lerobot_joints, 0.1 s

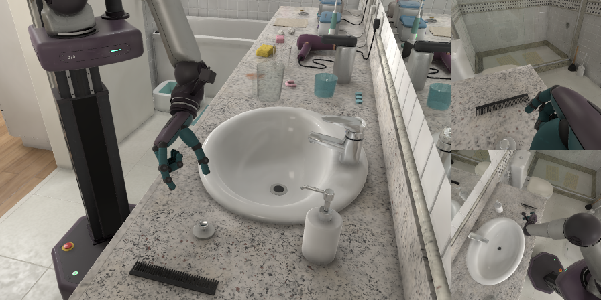R joints -23 57 1 98 87 -45 20, 622 86 970, 61 10 -78, 15 -99 0, 46, tips 15 4 125, 15 87 125, 6 44 75, -10 40 66, -22 39 60. Torso joints 837. Camera 1200 -149 1425, -74 41 -54, 49 87 -1
{"j1.pos": -22.9, "j2.pos": 57.3, "j3.pos": 0.6, "j4.pos": 98.0, "j5.pos": 86.9, "j6.pos": -45.4, "j7.pos": 20.5, "grip.pos": 48, "thumb_x.pos": 15.3, "thumb_y.pos": 4.5, "thumb_z.pos": 124.6, "index_x.pos": 15.4, "index_y.pos": 87.1, "index_z.pos": 125.4, "middle_x.pos": 6.0, "middle_y.pos": 43.8, "middle_z.pos": 74.6, "ring_x.pos": -9.8, "ring_y.pos": 40.5, "ring_z.pos": 66.3, "little_x.pos": -21.7, "little_y.pos": 39.2, "little_z.pos": 60.1, "t1.pos": 837.3}

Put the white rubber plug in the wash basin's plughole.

{"j1.pos": -22.7, "j2.pos": 62.1, "j3.pos": 0.3, "j4.pos": 93.8, "j5.pos": 85.9, "j6.pos": -45.1, "j7.pos": 21.4, "grip.pos": 32, "thumb_x.pos": 15.3, "thumb_y.pos": 16.5, "thumb_z.pos": 124.6, "index_x.pos": 15.4, "index_y.pos": 76.1, "index_z.pos": 125.3, "middle_x.pos": 6.0, "middle_y.pos": 44.0, "middle_z.pos": 74.7, "ring_x.pos": -9.8, "ring_y.pos": 40.7, "ring_z.pos": 66.5, "little_x.pos": -21.3, "little_y.pos": 39.9, "little_z.pos": 60.8, "t1.pos": 837.3}
